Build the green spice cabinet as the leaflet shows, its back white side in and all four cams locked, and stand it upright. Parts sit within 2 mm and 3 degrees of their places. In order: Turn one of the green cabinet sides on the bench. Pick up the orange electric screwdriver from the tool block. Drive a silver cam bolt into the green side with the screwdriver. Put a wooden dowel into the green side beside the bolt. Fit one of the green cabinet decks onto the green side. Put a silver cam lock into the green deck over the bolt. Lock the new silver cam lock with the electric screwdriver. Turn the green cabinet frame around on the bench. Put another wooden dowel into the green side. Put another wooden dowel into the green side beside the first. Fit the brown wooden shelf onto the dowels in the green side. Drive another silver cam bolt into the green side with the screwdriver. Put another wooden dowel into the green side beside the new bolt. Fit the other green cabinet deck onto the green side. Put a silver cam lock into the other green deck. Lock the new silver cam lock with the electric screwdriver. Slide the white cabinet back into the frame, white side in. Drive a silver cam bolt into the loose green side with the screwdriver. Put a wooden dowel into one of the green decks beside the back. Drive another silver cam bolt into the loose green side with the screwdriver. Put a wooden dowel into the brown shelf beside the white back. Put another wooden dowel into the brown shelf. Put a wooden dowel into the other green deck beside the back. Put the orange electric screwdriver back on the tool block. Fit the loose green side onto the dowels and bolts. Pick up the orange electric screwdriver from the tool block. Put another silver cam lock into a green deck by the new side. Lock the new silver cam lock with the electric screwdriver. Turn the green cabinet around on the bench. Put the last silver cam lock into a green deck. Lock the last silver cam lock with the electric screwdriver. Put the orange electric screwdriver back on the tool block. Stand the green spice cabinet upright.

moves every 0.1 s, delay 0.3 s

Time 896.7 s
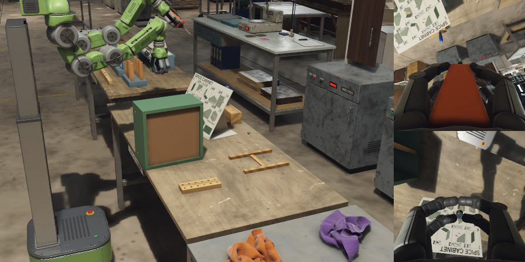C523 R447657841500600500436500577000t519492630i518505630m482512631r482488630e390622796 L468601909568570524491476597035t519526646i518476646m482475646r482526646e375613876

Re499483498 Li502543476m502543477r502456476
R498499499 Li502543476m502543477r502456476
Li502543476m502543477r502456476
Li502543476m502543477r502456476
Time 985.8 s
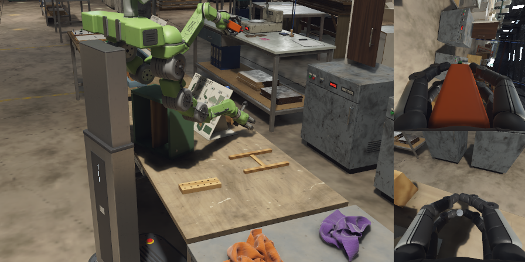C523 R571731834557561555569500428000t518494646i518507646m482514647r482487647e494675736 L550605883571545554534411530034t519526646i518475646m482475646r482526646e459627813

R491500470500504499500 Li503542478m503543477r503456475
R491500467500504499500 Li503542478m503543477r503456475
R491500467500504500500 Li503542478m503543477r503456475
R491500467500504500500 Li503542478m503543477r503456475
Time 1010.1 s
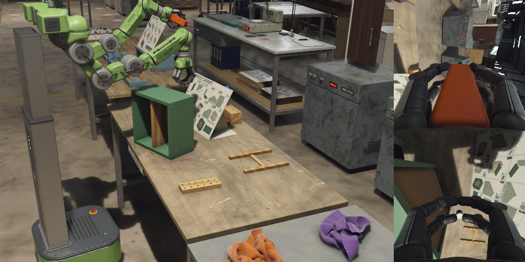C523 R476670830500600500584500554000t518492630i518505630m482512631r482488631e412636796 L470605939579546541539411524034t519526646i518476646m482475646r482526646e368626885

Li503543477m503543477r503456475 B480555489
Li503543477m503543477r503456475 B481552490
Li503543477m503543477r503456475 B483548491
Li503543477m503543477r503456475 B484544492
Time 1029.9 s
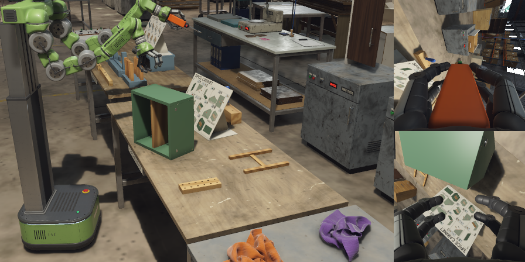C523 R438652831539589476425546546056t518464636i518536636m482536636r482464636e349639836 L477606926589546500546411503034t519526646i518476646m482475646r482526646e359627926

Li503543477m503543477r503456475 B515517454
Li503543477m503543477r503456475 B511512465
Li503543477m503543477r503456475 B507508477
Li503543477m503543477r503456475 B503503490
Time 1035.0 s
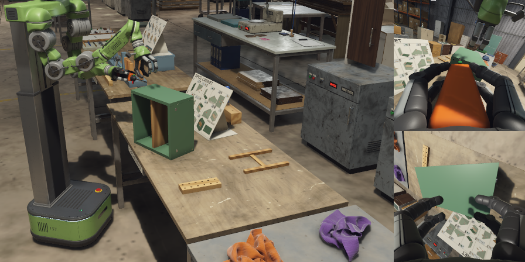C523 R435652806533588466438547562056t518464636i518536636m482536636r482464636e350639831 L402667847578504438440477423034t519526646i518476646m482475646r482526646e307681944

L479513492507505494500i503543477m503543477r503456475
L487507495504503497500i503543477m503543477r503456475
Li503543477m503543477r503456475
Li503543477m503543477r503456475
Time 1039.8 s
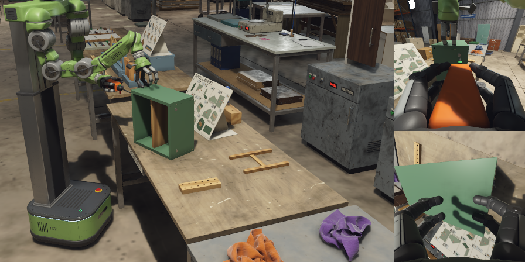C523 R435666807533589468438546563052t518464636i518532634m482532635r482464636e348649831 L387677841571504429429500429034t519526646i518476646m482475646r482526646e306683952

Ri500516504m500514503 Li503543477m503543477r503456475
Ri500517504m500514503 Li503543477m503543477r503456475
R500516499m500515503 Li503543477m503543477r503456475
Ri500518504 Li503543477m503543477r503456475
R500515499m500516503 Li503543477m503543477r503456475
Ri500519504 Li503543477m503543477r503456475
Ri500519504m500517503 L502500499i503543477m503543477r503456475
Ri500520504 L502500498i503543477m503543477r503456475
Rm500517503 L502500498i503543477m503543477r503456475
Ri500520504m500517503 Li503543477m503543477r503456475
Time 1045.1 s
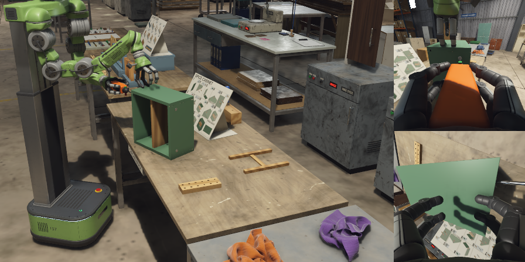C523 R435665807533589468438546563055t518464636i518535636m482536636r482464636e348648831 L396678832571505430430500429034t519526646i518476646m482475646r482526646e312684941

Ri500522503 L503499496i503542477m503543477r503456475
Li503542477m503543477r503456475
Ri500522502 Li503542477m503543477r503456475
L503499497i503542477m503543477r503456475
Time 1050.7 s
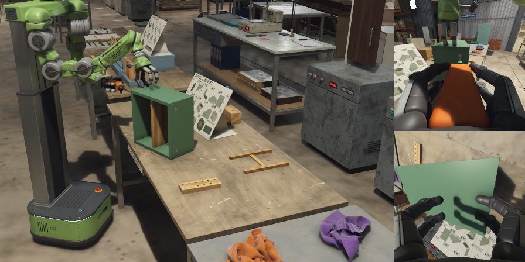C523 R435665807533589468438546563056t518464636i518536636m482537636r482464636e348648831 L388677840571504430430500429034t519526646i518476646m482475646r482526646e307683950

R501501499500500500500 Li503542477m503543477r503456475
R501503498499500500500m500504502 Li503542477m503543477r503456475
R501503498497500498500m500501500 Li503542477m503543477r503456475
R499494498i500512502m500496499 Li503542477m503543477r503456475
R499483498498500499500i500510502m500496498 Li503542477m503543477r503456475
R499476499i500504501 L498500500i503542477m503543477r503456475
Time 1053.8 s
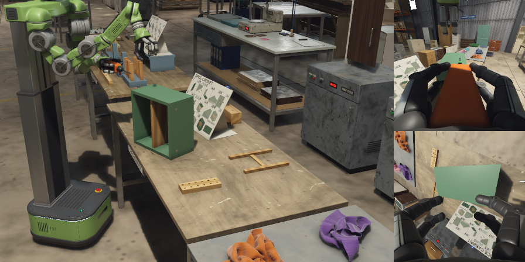C523 R436627806533588466438548562057t518464636i518537636m482536636r482464636e355622831 L389649839571505430430500429034t519526646i518476646m482475646r482526646e310676946

Li503542477m503543477r503456475
Li503542477m503543477r503456475
Li503542477m503543477r503456475
Li503542477m503543477r503456475
L497498501i503542477m503543477r503456475
Li503542477m503543477r503456475
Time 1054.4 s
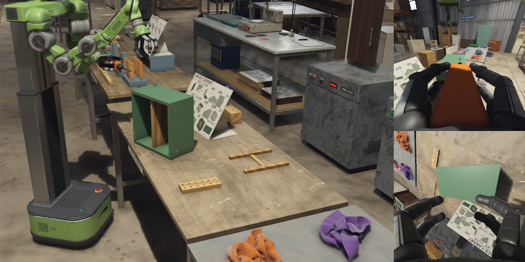C523 R436625806533588466438548562057t518464636i518537636m482536636r482464636e355619831 L389647839571505430430500429034t519526646i518476646m482475646r482526646e311677944

L498498501i503542477m503543477r503456475
Li503542477m503543477r503456475
Li503542477m503543477r503456475
Li503542477m503543477r503456475
Li503542477m503543477r503456475 B502499500
Li503542477m503543477r503456475 B507498500
Li503542477m503543477r503456475 B514496500
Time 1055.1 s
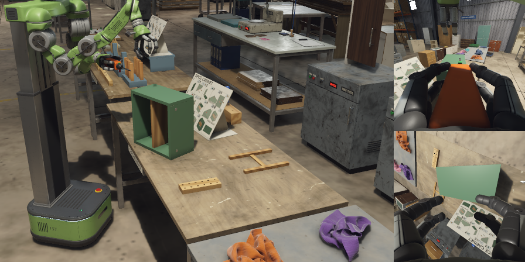C523 R436625806533588466438548562057t518464636i518537636m482536636r482464636e355619831 L388647840571505430430500429034t519526646i518476646m482475646r482526646e310677945

Li503542477m503543477r503456475 B521493500
Li503542477m503543477r503456475 B528490500
Li503542477m503543477r503456475 B535488500
Li503542477m503543477r503456475 B540486500
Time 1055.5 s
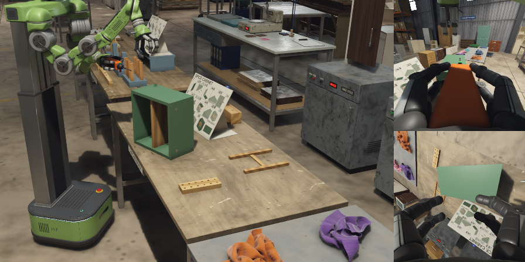C523 R438625805534588465438548562057t518464636i518537636m482536636r482464636e358619829 L390646839571504430430500429034t519526646i518476646m482475646r482526646e313677943

Li503542477m503543477r503456475 B545484500
Li503542477m503543477r503456475 B549483499
Li503542477m503543477r503456475 B552482499
Li503542477m503543477r503456475 B554482500
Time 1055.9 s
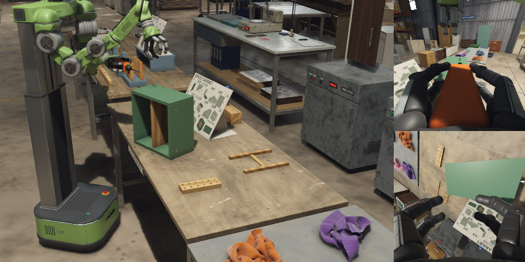C523 R451625796533588466438548562057t518464636i518537636m482536636r482464636e371619821 L404647830571505430430500429034t519526646i518476646m482475646r482526646e326677935

Li503542477m503543477r503456475 B555481500
Li503542477m503543477r503456475 B556481500
Li503542477m503543477r503456475 B555481500
Li503542477m503543477r503456475 B554482500
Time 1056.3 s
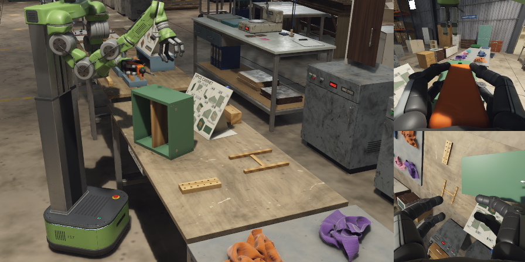C523 R472625782533588466438548562057t518464636i518537636m482536636r482464636e391619807 L424647816571505430430500429034t519526646i518476646m482475646r482526646e346677922

Li503542477m503543477r503456475 B551483499
L497499501i503542477m503543477r503456475 B548484499
Li503542477m503543477r503456475 B543485500
Li503542477m503543477r503456475 B537487500
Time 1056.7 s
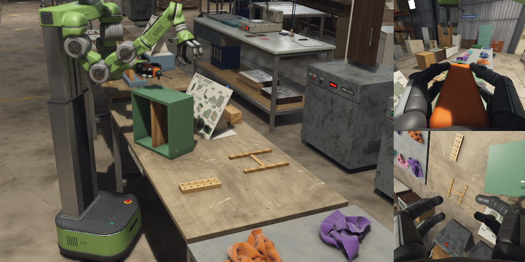C523 R494625768533588466438548562057t518464636i518537636m482536636r482464636e413619793 L446647802571505430430500429034t519526646i518476646m482475646r482526646e368677908

Li503542478m503543477r503456475 B532489500
Li503542478m503543477r503456475 B526491500
Li503542477m503543477r503456475 B519493500
Li503542477m503543477r503456475 B512496500
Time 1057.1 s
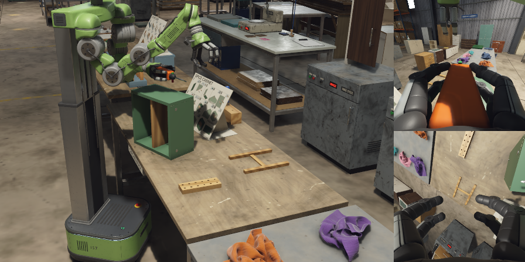C523 R511626757533588466438548562057t518464636i518537636m482536636r482464636e429619782 L463647791571505430430500429034t519526646i518476646m482475646r482526646e385677897

Li503542478m503543477r503456475
Li503542478m503543477r503456475
Li503542478m503543477r503456475
Li503542477m503543477r503456475
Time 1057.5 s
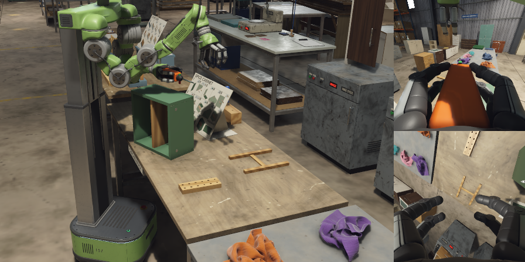C523 R519626751533588466438548562057t518464636i518537636m482536636r482464636e437619777 L471647786571505430430500429034t519526646i518476646m482475646r482526646e393677892

Li503542477m503543477r503456475
Li503542478m503543477r503456475
Li503542478m503543477r503456475
Li503542478m503543477r503456475
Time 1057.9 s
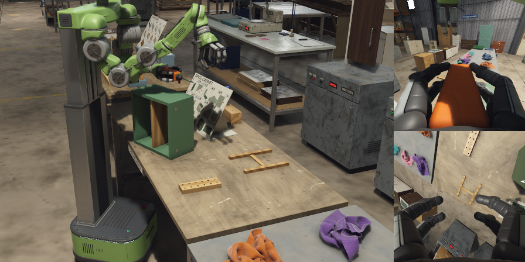C523 R518625752533588465438548562057t518464636i518537636m482536636r482464636e438619777 L470647787571504430430500429034t519526646i518476646m482475646r482526646e393677892

Li503542478m503543477r503456475
Li503542478m503543477r503456475
Li503542478m503543477r503456475
Li503542478m503543477r503456475
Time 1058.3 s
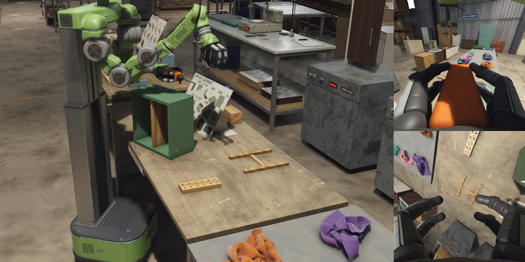C523 R519626752533588466438548562057t518464636i518537636m482536636r482464636e438619777 L471647786571505430430500429034t519526646i518476646m482475646r482526646e393677892

Li503542478m503543477r503456475
Li503542478m503543477r503456475
Li503542478m503543477r503456475
Li503542478m503543477r503456475
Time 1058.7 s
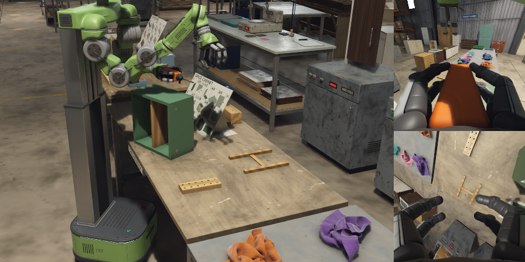C523 R518625752533588465438548562057t518464636i518537636m482536636r482464636e438619777 L471647786571505430430500429034t519526646i518476646m482475646r482526646e393677892

Li503542478m503543477r503456475
L499498501i503542478m503543477r503456475
L503496502499498503500i503542478m503543477r503456475
L509493504497495508500i503542478m503543477r503456475
L518488508494491514500i503542478m503543477r503456475
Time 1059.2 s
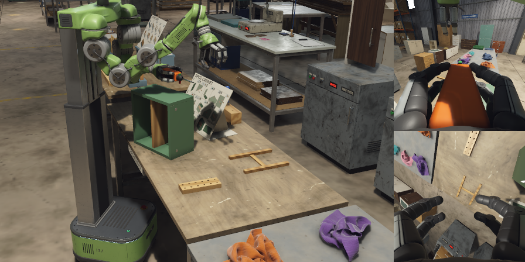C523 R518625752533588466438548562057t518464636i518537636m482536636r482464636e438619777 L471647786571505430430500429034t519526646i518476646m482475646r482526646e393677892

L525483512491488520500i503542478m503543477r503456475
L528482514490486522500i503542478m503543477r503456475
L529481515489485522500i503542478m503543477r503456475
L528482516489485522500i503542478m503543477r503456475
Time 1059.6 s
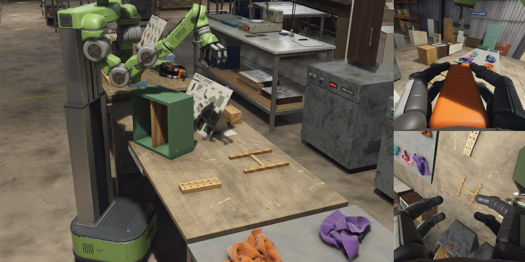C523 R519625752533588465438548562057t518464636i518537636m482536636r482464636e438619777 L477644789576512436438484423034t519526646i518476646m482475646r482526646e395676887

L527484517489484521500i503542478m503543477r503456475
L526485518488483520500i503542478m503543477r503456475
L526485520488482519500i503542478m503543477r503456475e529483472
L526487521487481519500i503542478m503543477r503456475e534486471
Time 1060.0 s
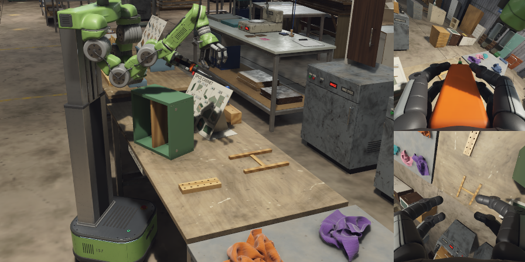C523 R519625752533588465438548562057t518464636i518537636m482536636r482464636e438619777 L491637796582529450466454418034t519526646i518476646m482475646r482526646e403671874

L526489521487480519500i503542478m503543477r503456475e534484474
L525492521487479518500i503542478m503543477r503456475e533482479
L524493522487479516500i503542478m503543477r503456475e531482485
L523496523487478515500i503542478m503543477r503456475
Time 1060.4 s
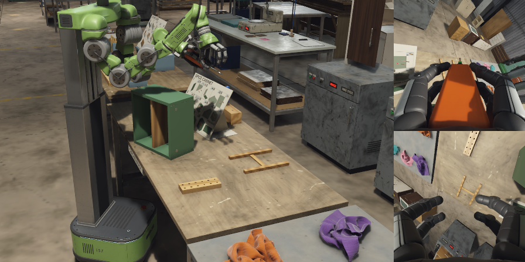C523 R518625752533588465438548562057t518464636i518537636m482536636r482464636e438619777 L503632805582546466506434425034t519526646i518476646m482475646r482526646e416664862

L522498525487477515500i503542478m503543477r503456475
L521500525487477514500i503542478m503543477r503456475
L520501525487477513500i503542478m503543477r503456475
L519505525487477513500i503542478m503543477r503456475
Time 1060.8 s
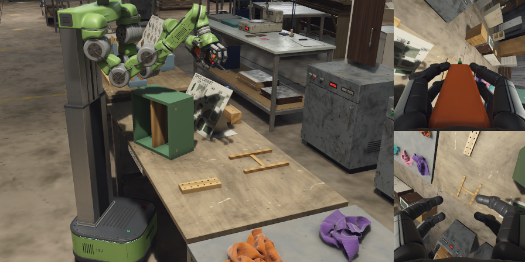C523 R519625752533588466438548562057t518464636i518537636m482536636r482464636e437619777 L515631815577561482545427448034t519526646i518476646m482475646r482526646e429656855

L519507525487476512500i503542478m503543477r503456475
L518509525488476511500i503542478m503543477r503456475
L515510525489477510500i503542478m503543477r503456475
L513511524490478509500i503542478m503543477r503456475
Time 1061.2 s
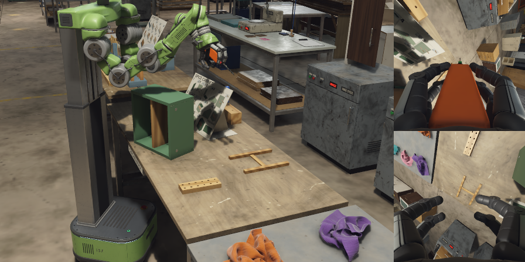C523 R519625752533588466438548562057t518464636i518537636m482536636r482464636e437619777 L524633826567574494572433483034t519526646i518476646m482475646r482526646e438648854

L512513523490478509500i503542478m503543477r503456475
L511513522491479508500i503542478m503543477r503456475
L511513521492480507500i503542478m503543477r503456475
L510514520492481506500i503542478m503543477r503456475
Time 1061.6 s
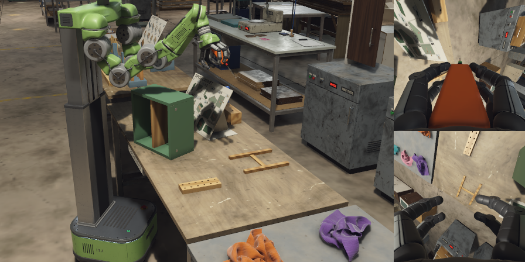C523 R519625752533588466438548562057t518464636i518537636m482536636r482464636e437619777 L531639837556583502581445521034t519526646i518476646m482475646r482526646e446643856

L508514518493481506500i503542478m503543477r503456475
L507515518493481506500i503542478m503543477r503456475
L507515519493481505500i503542478m503543477r503456475
L507516519493481505500i503542478m503543477r503456475
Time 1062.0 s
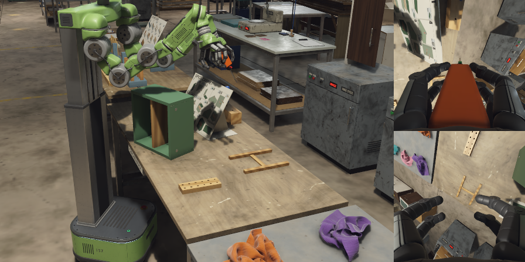C523 R519625752533588466438548562057t518464636i518537636m482536636r482464636e437619777 L537646846545589507575459552034t519526646i518476646m482475646r482526646e453642859

L507517519494481506500i503542478m503543477r503456475
L506518518494481506500i503542478m503543477r503456475
L505518518494482505500i503542478m503543477r503456475
L505517517495482504500i503542478m503543477r503456475
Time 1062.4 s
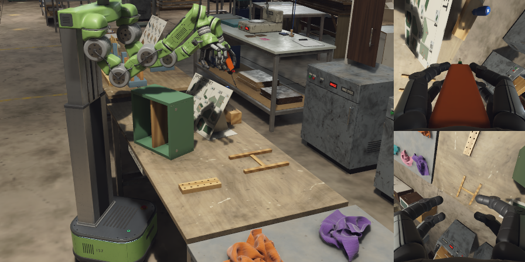C523 R519625752533588466438548562057t518464636i518537636m482536636r482464636e437619777 L540654854534594509559471576034t519526646i518476646m482475646r482526646e458642863

L504516517495482504500i503542478m503543477r503456475
L503516516495483504500i503542478m503543477r503456475
L504516516495483504500i503542478m503543477r503456475
L504516515496483504500i503542478m503543477r503456475
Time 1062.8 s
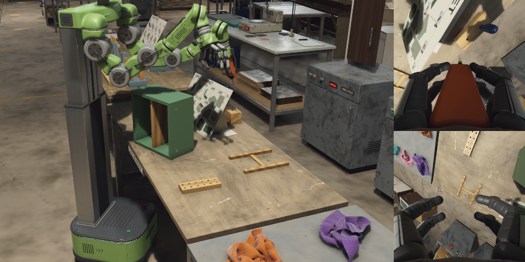C523 R519625752533588465438548562057t518464636i518537636m482536636r482464636e437619777 L543663862524597509537483591034t519526646i518476646m482475646r482526646e463643866

L503517515496483505500i503542478m503543477r503456475
L502517515496483504500i503542478m503543477r503456475
L502517515496483504500i503542478m503543477r503456475
L502518516496483504500i503542478m503543477r503456475
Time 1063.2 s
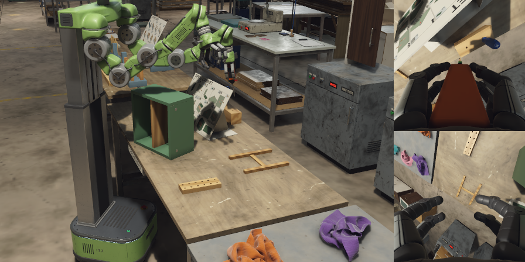C523 R519625752533588465438548562057t518464636i518537636m482536636r482464636e437619777 L546671869515599507512491599034t519526646i518476646m482475646r482526646e467645870

L502518516496482504500i503542478m503543477r503456475
L502519516496481504500i503542478m503543477r503456475
L502518515496482504500i503542478m503543477r503456475
L501513512497487503500i503542478m503543477r503456475
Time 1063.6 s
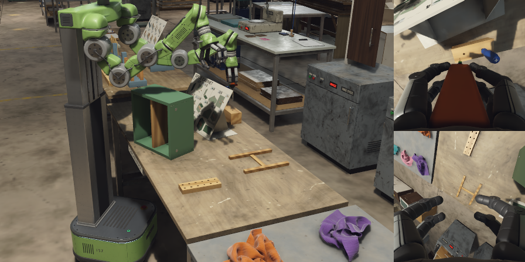C523 R519625752533588465438548562057t518464636i518537636m482536636r482464636e437619777 L547680876506600503486497599034t519526646i518476646m482475646r482526646e471647875

L500506507498492502500i503542478m503543477r503456475
Li503542478m503543477r503456475e498485501
L497498499i503542478m503543477r503456475
Li503542478m503543477r503456475e496488498
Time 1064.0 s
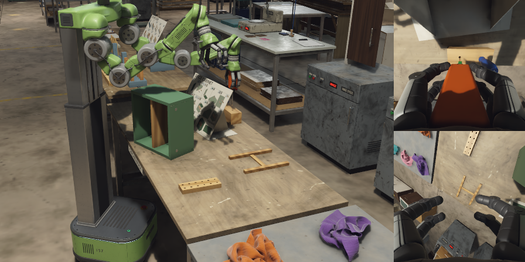C523 R519625752533588465438548562057t518464636i518537636m482536636r482464636e437619777 L549688882499600499463501593034t519526646i518476646m482475646r482526646e474648880

Li503542478m503543477r503456475
Li503542478m503543477r503456475
Li503542478m503543477r503456475
Li503542478m503543477r503456475
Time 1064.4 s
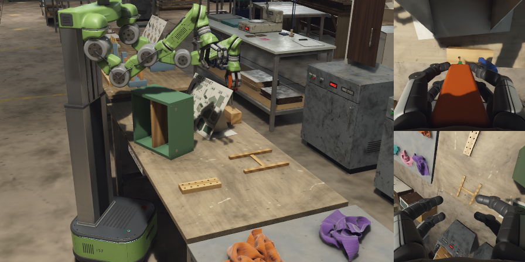C523 R519625752533588465438548562057t518464636i518537636m482536636r482464636e437619777 L549689883499600498462501592034t519526646i518476646m482475646r482526646e475647880

Li503542478m503543477r503456475
Li503542478m503543477r503456475
Li503542478m503543477r503456475
Li503542478m503543477r503456475
Li503542478m503543477r503456475
Li503542478m503543477r503456475
Li503542478m503543477r503456475
Li503542478m503543477r503456475
R497499498 Li503542478m503543477r503456475
Li503542478m503543477r503456475
Li503542478m503543477r503456475
Li503542478m503543477r503456475
Li503542478m503543477r503456475
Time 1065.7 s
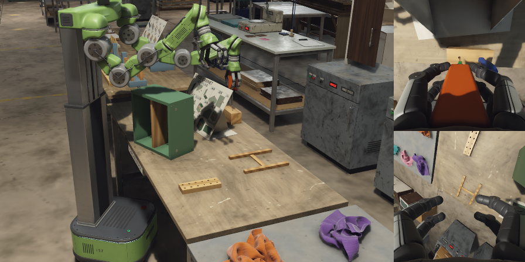C523 R519625752533588465438548562057t518464636i518537636m482536636r482464636e437619777 L549689883499600498462501592034t519526646i518476646m482475646r482526646e475647880

L498500500500500499500i503542478m503543477r503456475
L499505499i503542478m503543477r503456475
L500509499501500499500i503542478m503543477r503456475
L500510499i503542478m503543477r503456475
L499510499500500499500i503542478m503543477r503456475
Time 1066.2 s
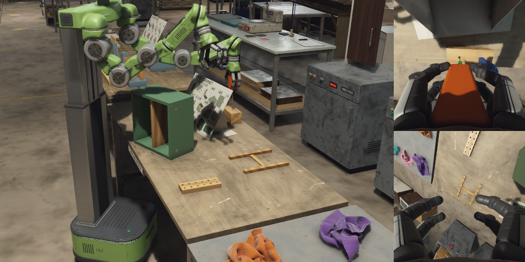C523 R519625752533588465438548562057t518464636i518537636m482536636r482464636e437619777 L549690883500600498462502592034t519526646i518476646m482475646r482526646e474648880

L498508499i503542478m503543477r503456475
L497506499i503542478m503543477r503456475
L498505499i503542478m503543477r503456475
L498503499i503542478m503543477r503456475
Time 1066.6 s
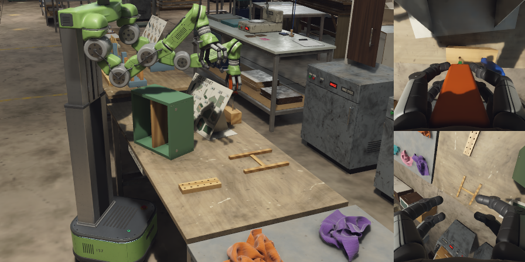C523 R519625752533588465438548562057t518464636i518537636m482536636r482464636e437619777 L550695882501600499462501593034t519526646i518476646m482475646r482526646e474650880

Li503542478m503543477r503456475
Li503542478m503543477r503456475
Li503542478m503543477r503456475
Li503542478m503543477r503456475
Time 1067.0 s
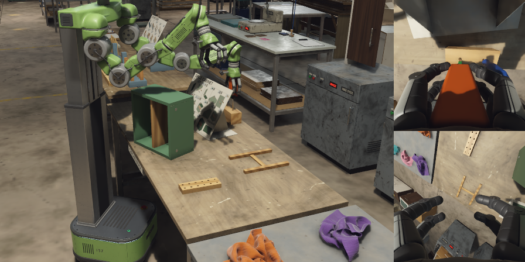C523 R519625752533588465438548562057t518464636i518537636m482536636r482464636e437619777 L550698882501600499462501593034t519526646i518476646m482475646r482526646e473652880

Li503542478m503543477r503456475
Li503542478m503543477r503456475
L497497499i503542478m503543477r503456475
Li503542478m503543477r503456475
Li503542478m503543477r503456475
L498497499i503542478m503543477r503456475
Li503542478m503543477r503456475
L498498500i503542478m503543477r503456475
L498502500i503542478m503543477r503456475
L498507499i503542478m503543477r503456475
L498514499i503542478m503543477r503456475
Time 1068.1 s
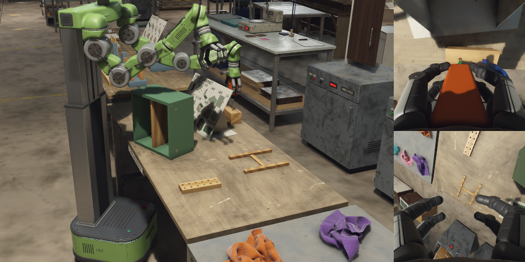C523 R519625752533588465438548562057t518464636i518537636m482536636r482464636e437619777 L550698882501600499462501593034t519526646i518476646m482475646r482526646e473652880

L498519499501500500500i503542478m503543477r503456475
L498518499i503542478m503543477r503456475
L498514499i503542478m503543477r503456475
L497510500i503542478m503543477r503456475
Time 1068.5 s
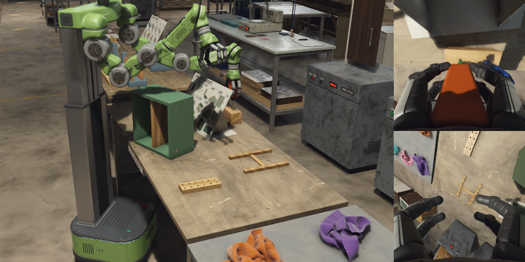C523 R518625752533588465438548562057t518464636i518537636m482536636r482464636e437619777 L550702882501600499462501593034t519526646i518476646m482475646r482526646e473654880

L497506500i503542478m503543477r503456475
Li503542478m503543477r503456475
L498499499i503542478m503543477r503456475
Li503542478m503543477r503456475
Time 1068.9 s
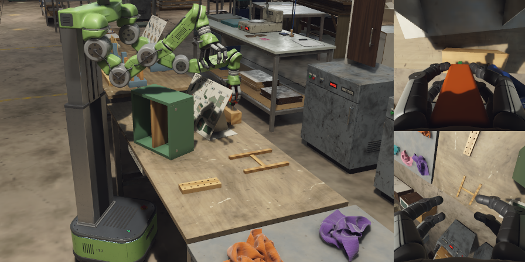C523 R519625752533588465438548562057t518464636i518537636m482536636r482464636e437619777 L550709882500600500462501593034t519526646i518476646m482475646r482526646e472656879

Li503542478m503543477r503456475
L498498499t499477492i503533486m503534485r503465484
Lt500492498i501512497m501513497r501487497
Lt500501500i500500501m500500501r500500501
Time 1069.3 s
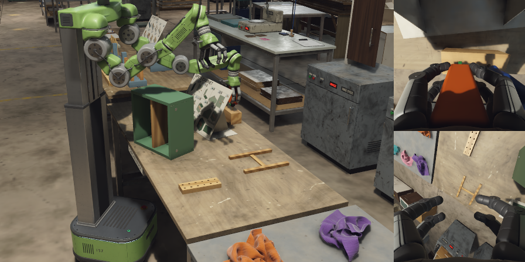C523 R519625752533588465438548562057t518464636i518537636m482536636r482464636e437619777 L550711882501600499462501592034t519526646i518476646m482475646r482526646e472656880

Li500499500m500499500r500501500
Lt500501499i500499499m500499499r500501499
Lt500501499i500499499m500498499r500501499
Lt500505500i500493500m500494500r500505500
Lt500510500i500489500m500490500r500509500
Lt500507501i500491500r500507500
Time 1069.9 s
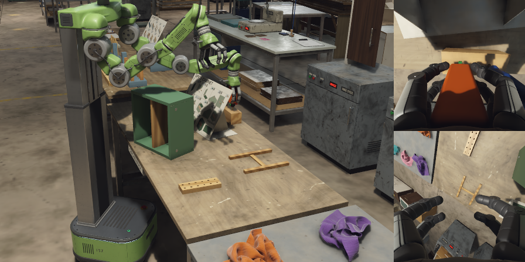C523 R518625752533588465438548562057t518464636i518537636m482536636r482464636e437619777 L550710882501600499462501592040t519529646i518473647m482473646r482529647e472656879

Li500495500m500495500r500504500
L498498500
L498494500
L498489500
